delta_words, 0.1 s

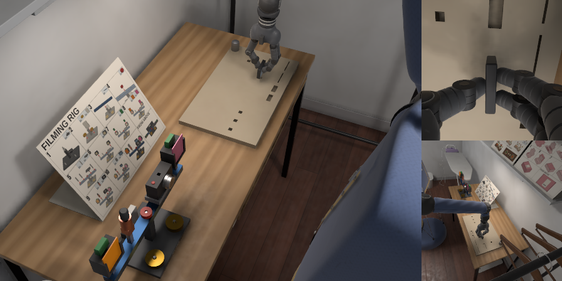R 196 1075 1385, -1 100 -1, 91 0 -41, 7, tips 0 -16 176, 15 13 178, -15 14 177. Base. Camera 1156, 0 73 68, 100 0 0

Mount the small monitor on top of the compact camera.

R left 8 up 22 near 15 tipaway 0 close 7t500518492i500485494m500486495 B500500500
